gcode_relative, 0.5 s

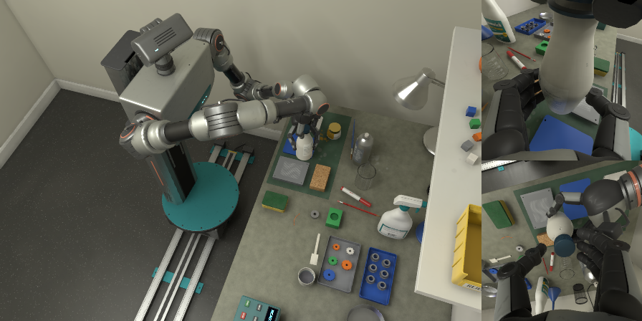R 549 101 247, 2 5 -100, 5 100 5, 49, tips 0 -34 145, 23 32 147, 0 32 147, -23 33 147. L 551 104 127, 42 -80 -43, -88 -47 0, 59, tips 0 42 145, 23 -32 146, 0 -35 147, -23 -33 147. Base. Camera 838 -830 1551, -29 46 -84, 90 42 -9

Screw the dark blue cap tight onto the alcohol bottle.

T1 G91 G1 X-2.5 Y-11.3 Z44.9 A0.1 B-1.9 C1.8 S47.7
T2 G91 G1 X0.0 Y0.0 Z0.0 A0.0 B0.0 C0.0 S43.8
